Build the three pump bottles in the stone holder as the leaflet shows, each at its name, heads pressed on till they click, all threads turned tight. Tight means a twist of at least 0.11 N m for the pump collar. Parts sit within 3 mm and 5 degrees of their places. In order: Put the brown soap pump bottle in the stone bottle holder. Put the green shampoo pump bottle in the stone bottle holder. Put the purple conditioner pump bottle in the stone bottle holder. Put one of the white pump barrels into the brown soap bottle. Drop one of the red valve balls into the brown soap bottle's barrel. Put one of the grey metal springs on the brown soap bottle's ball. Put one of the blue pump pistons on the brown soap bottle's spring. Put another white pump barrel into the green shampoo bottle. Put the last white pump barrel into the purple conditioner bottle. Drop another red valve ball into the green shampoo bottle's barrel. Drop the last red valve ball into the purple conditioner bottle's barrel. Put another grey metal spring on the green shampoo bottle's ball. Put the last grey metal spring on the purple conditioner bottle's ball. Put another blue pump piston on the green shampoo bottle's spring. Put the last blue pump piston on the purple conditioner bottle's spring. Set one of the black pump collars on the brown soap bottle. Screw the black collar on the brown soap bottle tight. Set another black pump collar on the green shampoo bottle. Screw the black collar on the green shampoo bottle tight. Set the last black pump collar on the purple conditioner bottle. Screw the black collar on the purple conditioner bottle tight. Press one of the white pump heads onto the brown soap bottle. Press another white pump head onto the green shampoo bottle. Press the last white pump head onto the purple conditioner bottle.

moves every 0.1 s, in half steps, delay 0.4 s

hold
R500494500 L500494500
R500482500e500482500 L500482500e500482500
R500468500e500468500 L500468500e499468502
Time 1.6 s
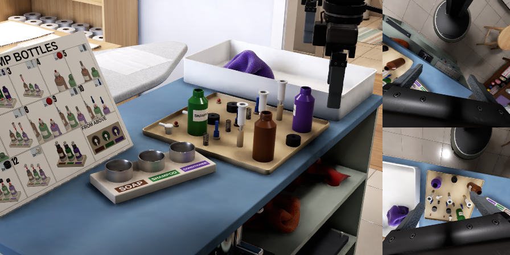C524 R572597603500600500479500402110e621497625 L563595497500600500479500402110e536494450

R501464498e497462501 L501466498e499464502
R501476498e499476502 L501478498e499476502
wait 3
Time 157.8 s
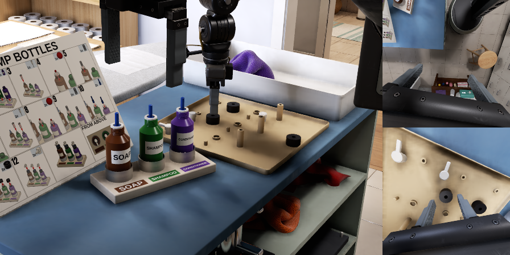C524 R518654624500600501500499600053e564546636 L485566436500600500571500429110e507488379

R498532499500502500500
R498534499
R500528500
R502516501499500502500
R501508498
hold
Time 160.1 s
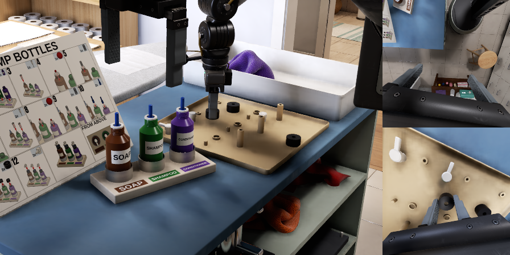C524 R517656622499600500498500600035e564548635 L485566437500600500571500429110e507488379

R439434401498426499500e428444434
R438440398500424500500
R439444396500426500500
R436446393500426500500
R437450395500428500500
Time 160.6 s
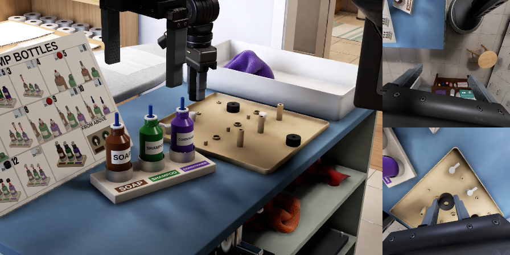C524 R504636601500600500448500586035e552535627 L485566436500600500571500429110e507488379

R434454392500424500500
R434458392500424500500
R433464389500426500500
R435468390499428502500
R436478393499436502500
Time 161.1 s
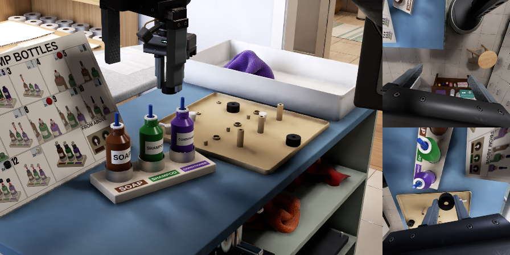C524 R487621572500600500405500530035e532522602 L485566436500600500571500429110e507488379

R439488401500446500500
R450506418500464500500
R462522438499480502500
R479536467499492502500
R492538489
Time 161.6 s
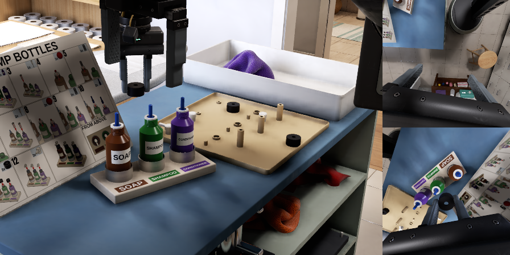C524 R472615548500600500403500475035e523518577 L485566436500600500571500429110e507488379

R499530502
R501516503
hold
hold
R500500500
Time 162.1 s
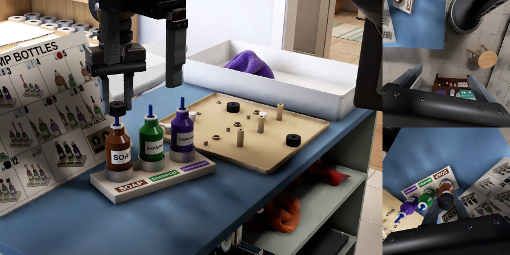C524 R465621537500600500407500462035e519525559 L485566436500600500571500429110e507488379

hold
hold
hold
hold
R501502498
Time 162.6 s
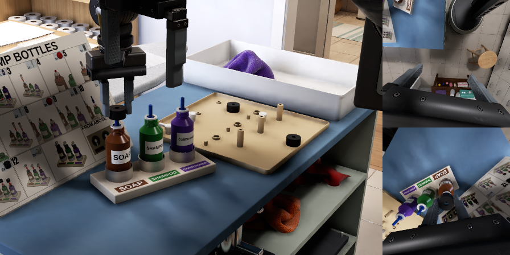C524 R465623537500600500407500462035e519527560 L485566436500600500571500429110e507488379

R501506498
R501508498
R502510501
R502510501
R502512501
R500510500
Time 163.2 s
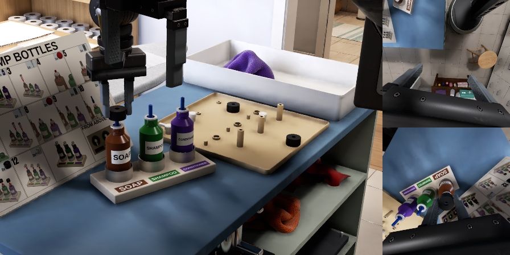C524 R465623537500600500407500462035e519528559 L485566436500600500571500429110e507488379

R500512500
R500512500
R499512502
R500500500
R502500501
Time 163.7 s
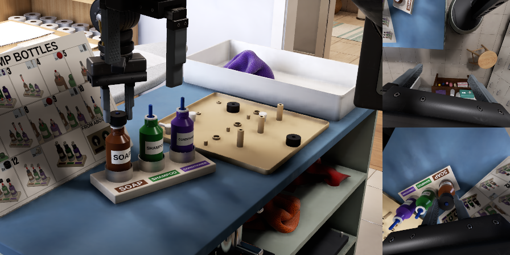C524 R465626537500600500407500462035e518529559 L485566436500600500571500429110e507488379

hold
R499500502
hold
hold
R502488501
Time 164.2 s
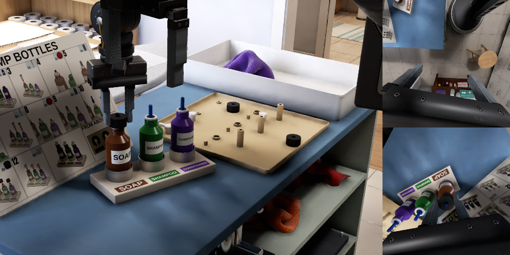C524 R465627536500600500407500462035e518530559 L485566436500600500571500429110e507488379

R499480502
R499482502
hold
hold
R500498500
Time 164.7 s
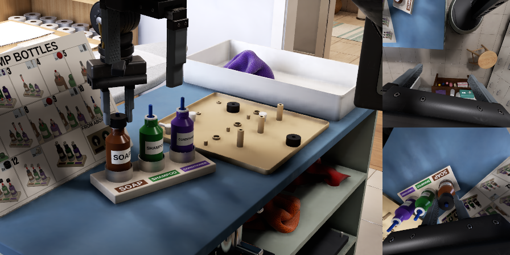C524 R465627536500600500407500462035e518530559 L485566436500600500571500429110e507488379

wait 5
R500502500
hold
R500504500
hold
R500504500
